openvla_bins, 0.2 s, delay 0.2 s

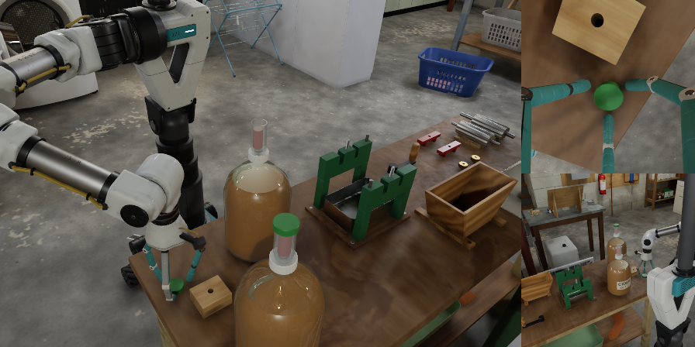R -191 246 906, -2 81 59, -85 29 -43, 53, tips 0 -33 199, 29 16 199, -29 17 200. Camera 750, 2 -81 -59

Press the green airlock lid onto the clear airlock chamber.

128 128 128 128 128 128 63 128 131 128 125 127 128 131 126 128
